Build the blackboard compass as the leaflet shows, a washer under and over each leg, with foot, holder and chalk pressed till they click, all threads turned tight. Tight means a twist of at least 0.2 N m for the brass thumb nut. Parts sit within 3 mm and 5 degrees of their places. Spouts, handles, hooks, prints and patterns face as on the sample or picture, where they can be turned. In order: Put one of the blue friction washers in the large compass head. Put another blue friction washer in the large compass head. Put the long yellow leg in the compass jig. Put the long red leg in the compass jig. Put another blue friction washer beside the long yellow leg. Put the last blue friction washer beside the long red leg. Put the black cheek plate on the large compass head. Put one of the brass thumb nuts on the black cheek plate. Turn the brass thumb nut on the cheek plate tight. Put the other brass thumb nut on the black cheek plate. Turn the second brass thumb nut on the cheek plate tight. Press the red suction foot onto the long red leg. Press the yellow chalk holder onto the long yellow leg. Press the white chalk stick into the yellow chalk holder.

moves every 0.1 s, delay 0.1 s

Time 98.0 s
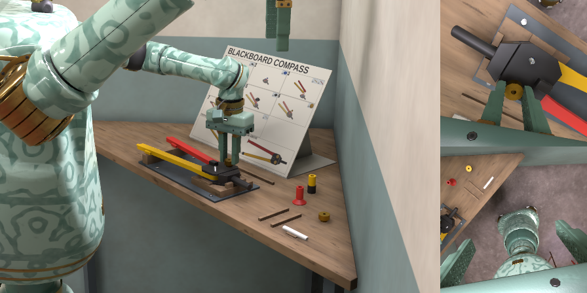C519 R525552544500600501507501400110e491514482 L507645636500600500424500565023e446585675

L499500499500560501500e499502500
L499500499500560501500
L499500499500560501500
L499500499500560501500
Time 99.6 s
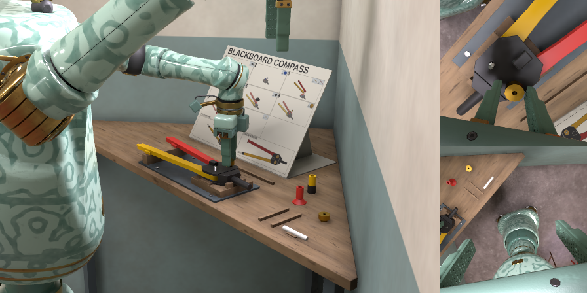C519 R525552544500600501507501400110e491514482 L507645636500600500521500598032e445587675

L500499499500440500500
L500500500501440500500
L500500500501441499500
L499500500500440499500
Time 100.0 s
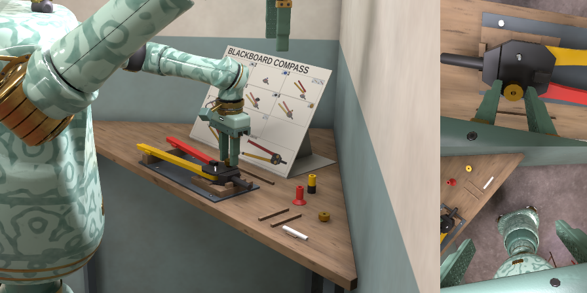C519 R525552544500600501507501400110e491514482 L507645636500600500428500569032e446584675

L499499500500440500500
L500499499500440500500
L500499499500441500500
L500499500500441499500
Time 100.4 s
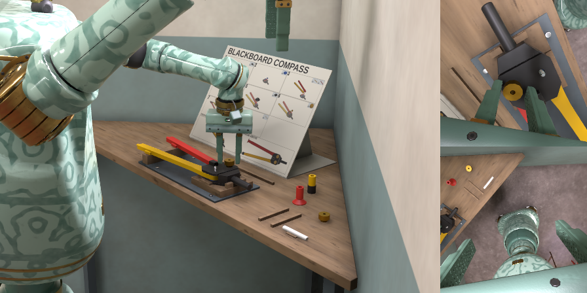C519 R525552544500600501507501400110e491514482 L507645636500600500400500498032e446583676

L499500500500440499500
L499499500500440500500
L499499500500440500500
L500499500500440500500
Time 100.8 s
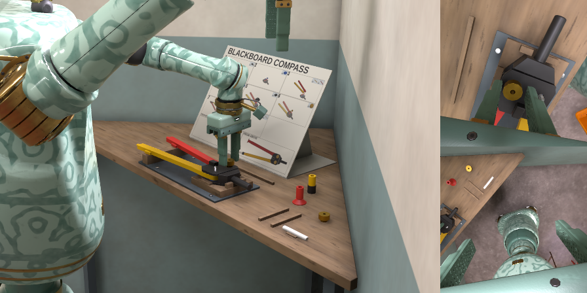C519 R525552544500600501507501400110e491514482 L507645636500600500439500421032e446581676

L500500500500440500500
L500500500500441500500
L499499500500440499500
L499499500500440499500e503491500
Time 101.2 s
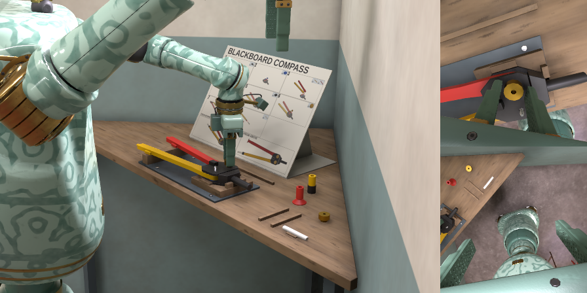C519 R525552544500600501507501400110e491514482 L507645636500600500524500403032e447579676

L499499500500440500500
L500499500500440500500
L500500500500440500500
L500500499500445499500
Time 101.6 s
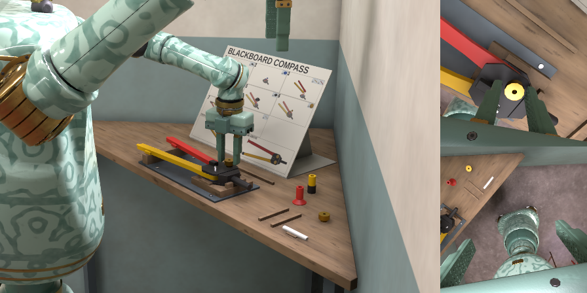C519 R525552544500600501507501400110e491514482 L507645636500600500595500469032e448575676

L499500499500465499500
L499499500500487500500
hold
hold
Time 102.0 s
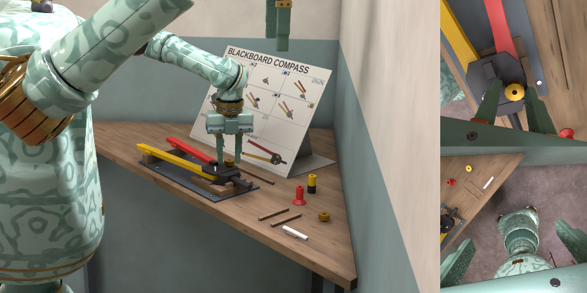C519 R525552544500600501507501400110e491514482 L507645636500600500599500512032e448574676

L500500500500526500486
L500499500500550500500
L500499500500559500500
L499499500500560500500
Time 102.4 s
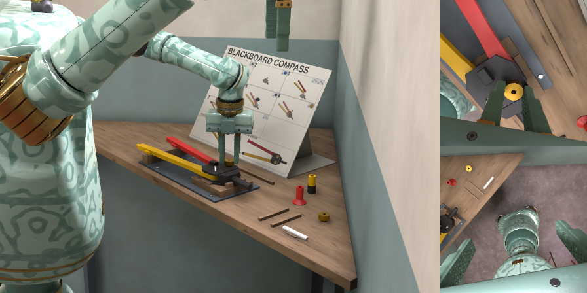C519 R525552544500600501507501400110e491514482 L507645636500600500597500475023e448575676

L499499500500560500500
L499500500500560501500
L499500500500560501500
L499500499500560501500
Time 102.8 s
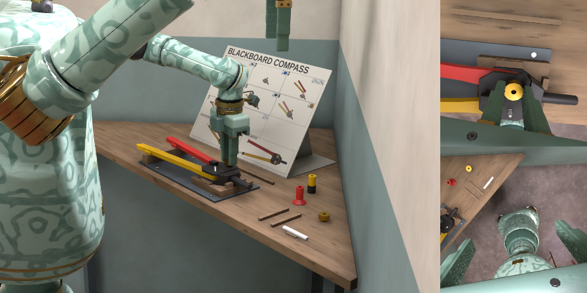C519 R525552544500600501507501400110e491514482 L507645636500600500530500405023e447578676

L500500500500560501500
L499500500500560500500
L499500499500560500500
L499500499500560501500
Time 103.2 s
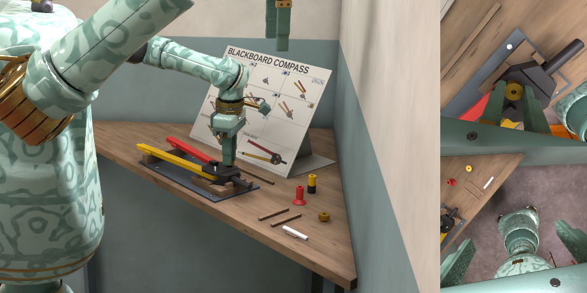C519 R525552544500600501507501400110e491514482 L507645636500600500454500411023e447580676

L499500499500560501500
L499500499500560500500
L499500499500560501500
L499500499500560501500
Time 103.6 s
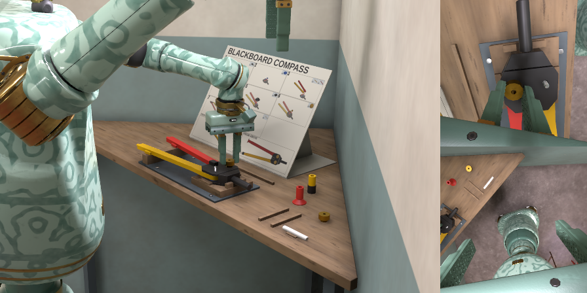C519 R525552544500600501507501400110e491514482 L507645636500600500402500481023e446583676

L499500499500560501500
L499500499500559501500
L499500499500560501500
L499500499500560501500
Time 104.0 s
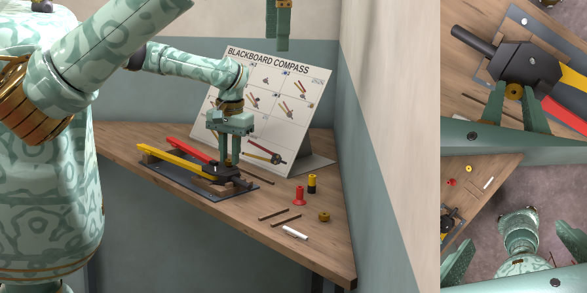C519 R525552544500600501507501400110e491514482 L507645636500600500424500565023e446585675

L499500499500560501500
L498500499500557501500
L498500499500543501500
L498500499500529501500
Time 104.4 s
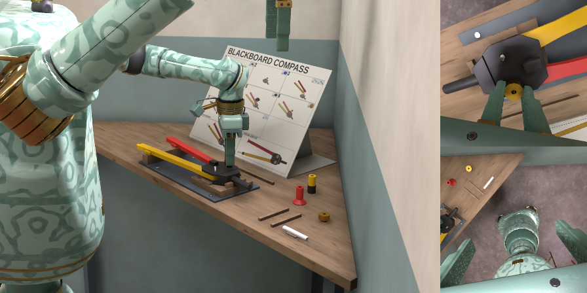C519 R525552544500600501507501400110e491514482 L507645636501600500509500600023e445588675

L499500499500522501500
L499500499500520501500
L499500499500519501500
L499500499500522500500
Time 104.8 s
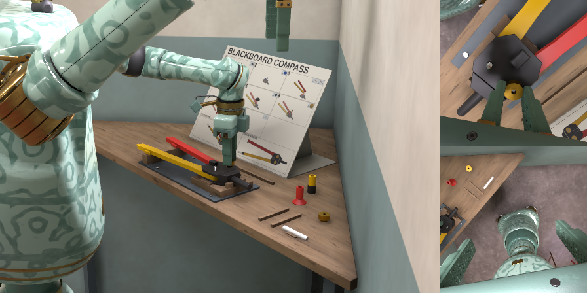C519 R525552544500600501507501400110e491514482 L507646636500600500542500591023e445589674

L499500499499536500500
L498500500500547501500
L498500499500533501500
L499500499500512501500e501497501
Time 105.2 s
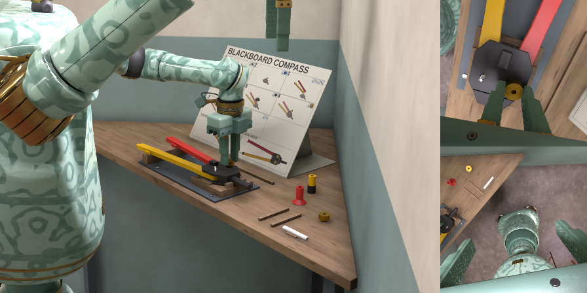C519 R525552544500600501507501400110e491514482 L507646636500600500579499562023e445590674

hold
hold
L499500499500476500510
L499500499500451500509
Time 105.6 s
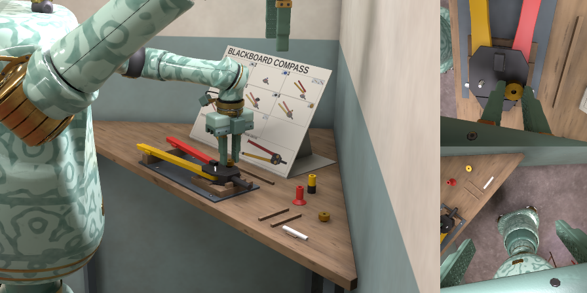C519 R525552544500600501507501400110e491514482 L507646636500600500585500553023e445589674

L499499500500441500500
L500499501500440499500
L500499501500441499500
L499499500500441500500
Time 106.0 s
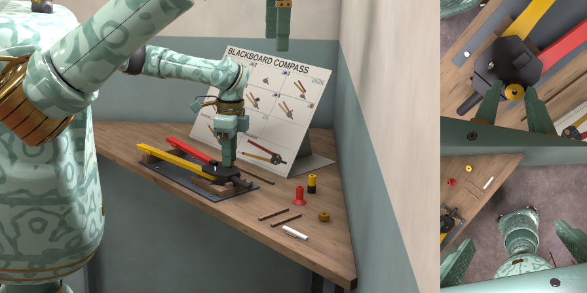C519 R525552544500600501507501400110e491514482 L507646636500600500511500599032e445587675

L499499499500441500500
L500500500500441499500
L500499500500441499500
L499500500500441500500
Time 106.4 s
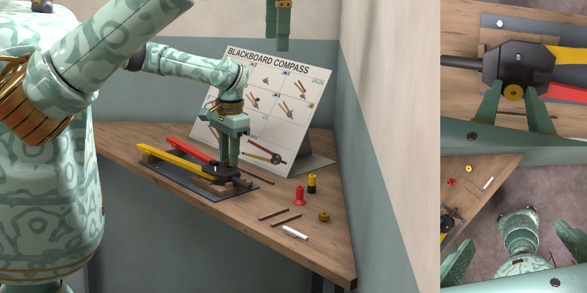C519 R525552544500600501507501400110e491514482 L507646636500600500438500579032e446585675

L500500500500441500500
L499500496500441500500
L499500498500441500500
L500500499500441500500
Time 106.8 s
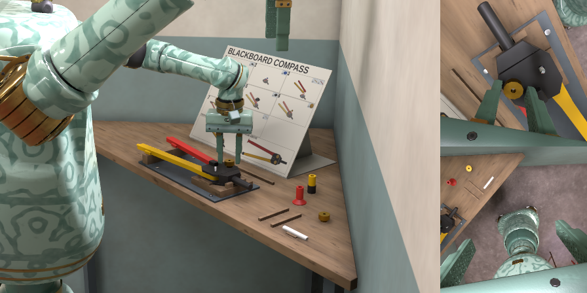C519 R525552544500600501507501400110e491514482 L507646636500600500400500491032e446582676

L500500500500441500500
L500499500500441499500
L499499500500441499500
L499499500500441500500
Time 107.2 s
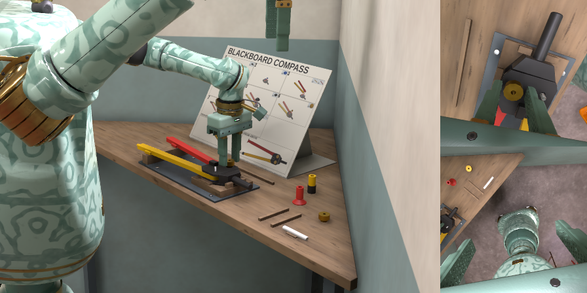C519 R525552544500600501507501400110e491514482 L507646636500600500435500424032e447581676

L499500500500441500500
L500500500500441500500
L500499500500441500500
L500499500500441500500
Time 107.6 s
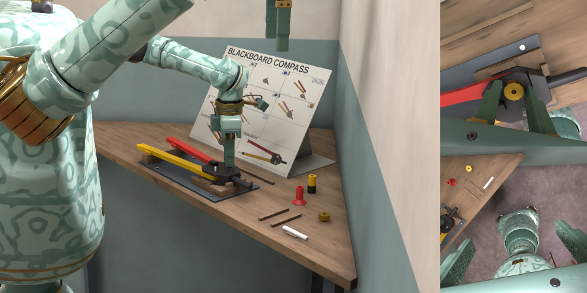C519 R525552544500600501507501400110e491514482 L507646636500600500518500402032e447579676

L499499500500441499500
L499499500500445499500
L499499500500466500500
hold
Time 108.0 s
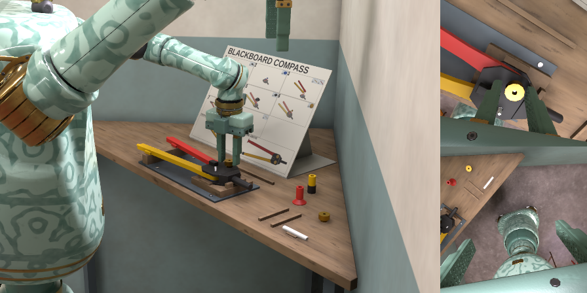C519 R525552544500600501507501400110e491514482 L507646637500600500587500450032e447577676

L499500496
L500500499500500500500
L500500500
hold
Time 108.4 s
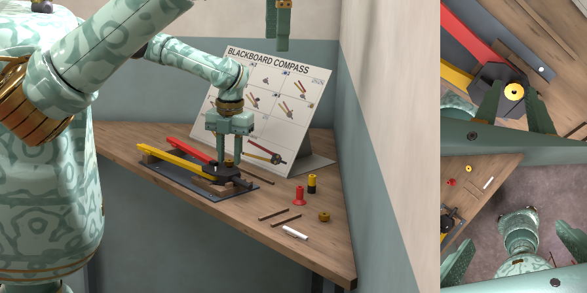C519 R525552544500600501507501400110e491514482 L507646636500600500591500459032e448577676

L500500500500504500486
L501500501500525500500
L502500502500547500500e501501499
L501500502500557500500
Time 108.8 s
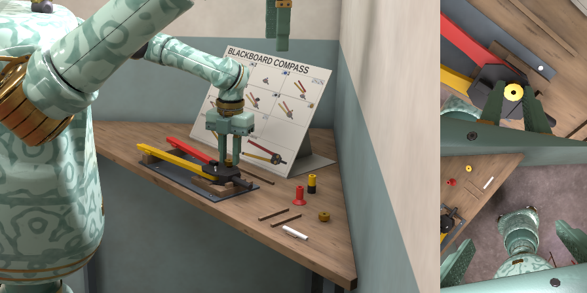C519 R525552544500600501507501400110e491514482 L507646636500600500584500446024e448577676

L501501502500559500500
L501501501500559500500
L501501501501559500500
L500501501501560500500
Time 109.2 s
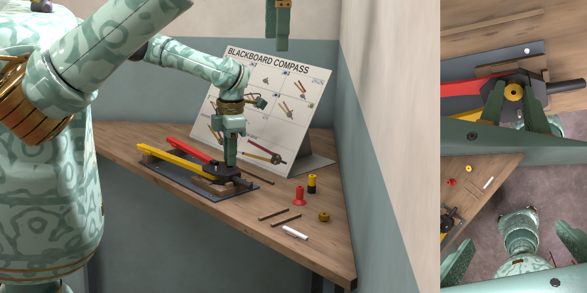C519 R525552544500600501507501400110e491514482 L508646636500600499513499401024e447579676

L501501502500560500500
L501501502500559500500
L500501502501559500500
L500501501501559500500
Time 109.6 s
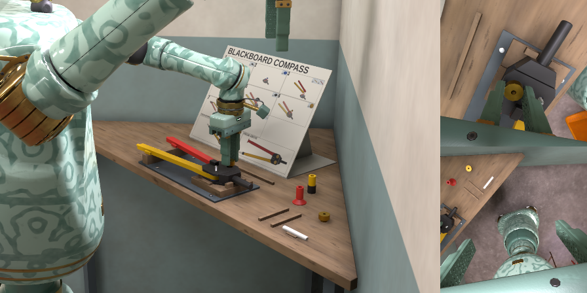C519 R525552544500600501507501400110e491514482 L508646636500600499431499428024e447581676

L501501501500559500500
L501501501500560500500
L501501501500560500500
L500501501501560500500
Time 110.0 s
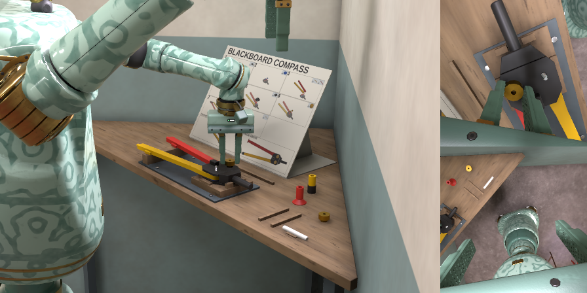C519 R525552544500600501507501400110e491514482 L508646636500600499400500508024e446583675

L500500500500497500500
L500500499500472500504
hold
hold
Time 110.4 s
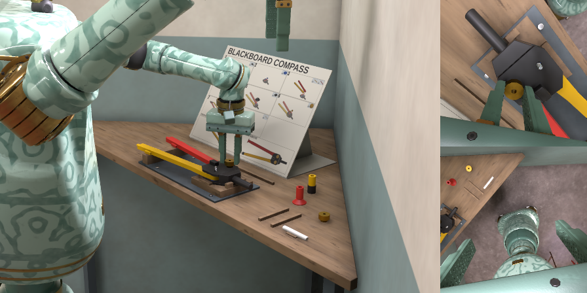C519 R525552544500600501507501400110e491514482 L508646637500600500404500528024e446584675

hold
L501500500500504500492
L501500500500507500500
L501500500500509500500
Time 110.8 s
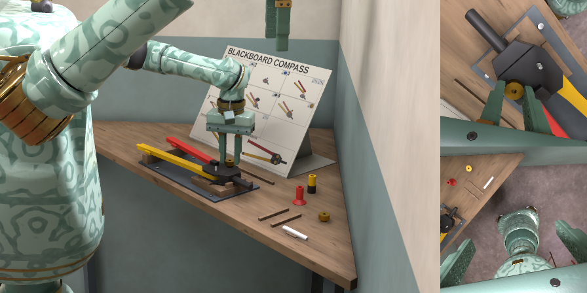C519 R525552544500600501507501400110e491514482 L508646637499600500405500531024e446584675

L501500500500509499500
L501500500500506499500
hold
hold
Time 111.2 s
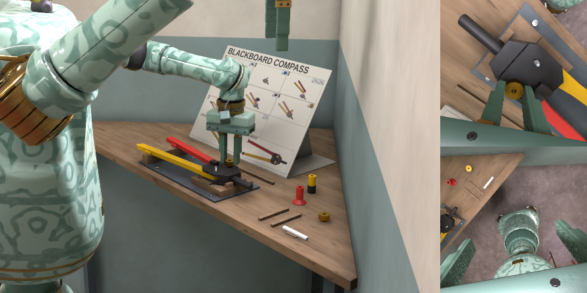C519 R525552544500600501507501400110e491514482 L508646637500600500409500541023e446584675

L500500499500524500505
L500500499500549500500
L500500499500558501500
L500500500500556501500
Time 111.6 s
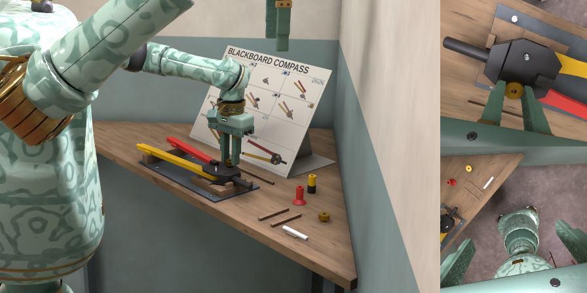C519 R525552544500600501507501400110e491514482 L508646637500600500436500577023e446585675

L500499500500480499500
L499499500500457499500
hold
hold
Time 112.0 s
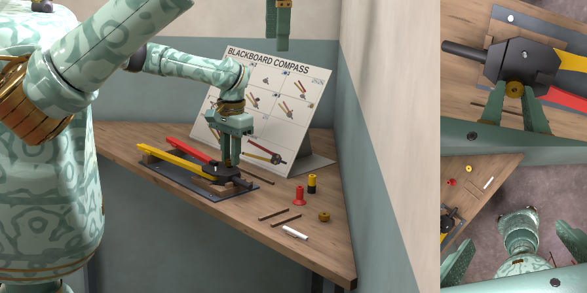C519 R525552545500600501507501400110e491514482 L508646637500600500432500573023e446586675

hold
L499499499500503500504
L499499499500507500500
L499500500500510500500
L499500500500510500500
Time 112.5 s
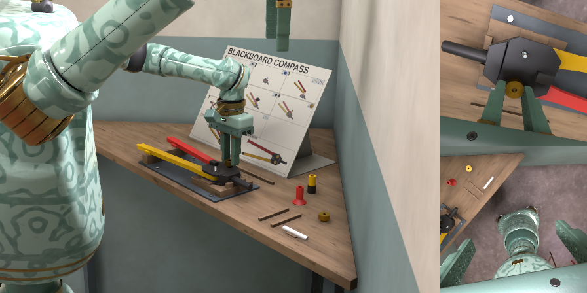C519 R525552544500600501507501400110e491514482 L508646637500600500435500576023e446586675

L499499500500507500500
hold
hold
hold
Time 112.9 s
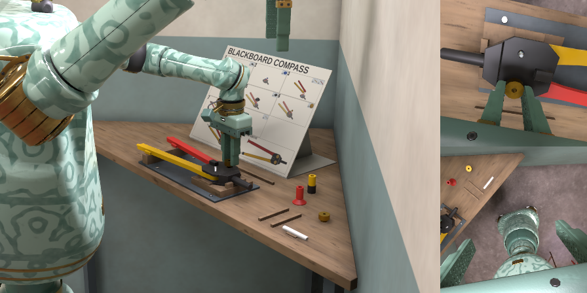C519 R525552544500600501507501400110e491514482 L508646637500600500442500581023e446586675

L499499500500498501510
L499499499500496501508
L500499499500497500500
hold
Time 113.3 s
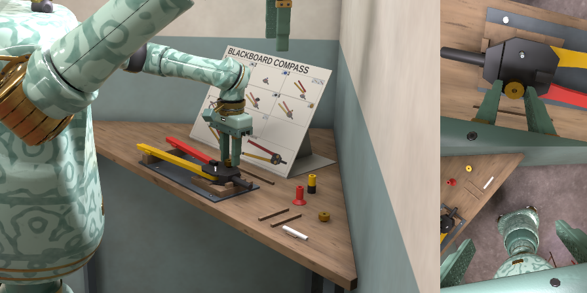C519 R525552544500600501507501400110e491514482 L508646637500600500439500579031e446586675

hold
L499500500
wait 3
L500492500500500500505
L501485498500498500500
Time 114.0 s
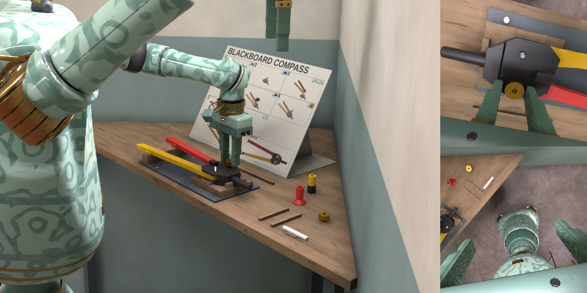C519 R525552544500600501507501400110e491514482 L508646637500600500438500579031e446586675

L508484491500488500500
L516489483498478501500
L522494478497470501500
L525497475497466501500
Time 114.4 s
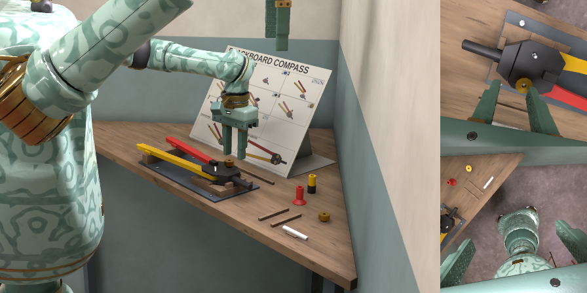C519 R525552544500600501507501400110e491514482 L511640633499600498426501567036e450583673

L526498474497465500500
L525499473497465500500
L526499473497464500500
L527499473497464500500
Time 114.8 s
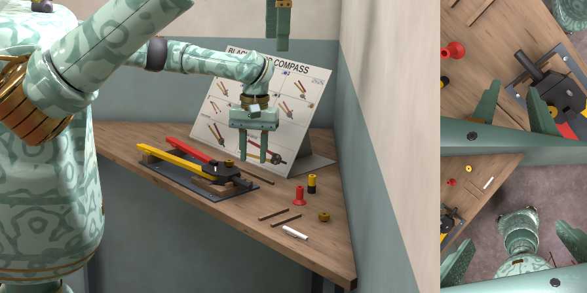C519 R525552544500600501507501400110e491514482 L524640620500600493401501515036e464583663

L528499473497465500500
L527499474497465499500
L526499475498465498500
L525499476498465497500
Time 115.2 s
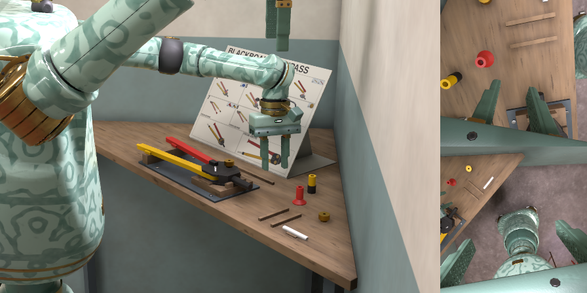C519 R525552544500600501507501400110e491514482 L534639610503599490405500468036e471582655

L526499476498465496500
L527499476498465496500
L527499476498465496500
L526499477498464496500
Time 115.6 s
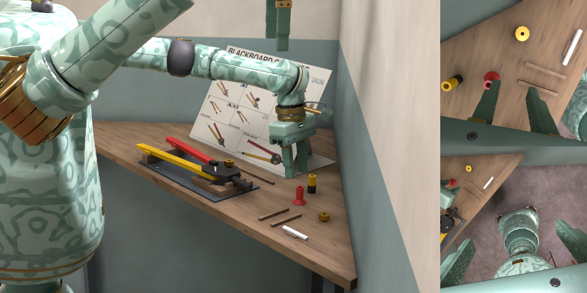C519 R525552544500600501507501400110e491514482 L547639598513599491439501421036e480581641

L524501479498464497500
L521506481498467497500
L515518486499479497500
L509528492499491498500
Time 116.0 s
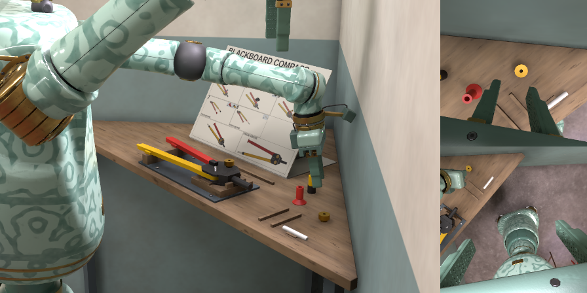C519 R525552544500600501507501400110e491514482 L556641589519598496481500402036e485580631

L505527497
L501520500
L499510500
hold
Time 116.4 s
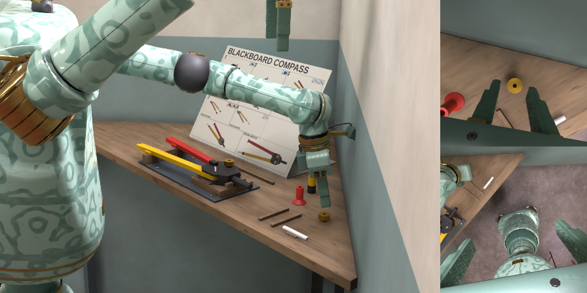C519 R525552544500600501507501400110e491514482 L559651587520598497489499401036e485586624

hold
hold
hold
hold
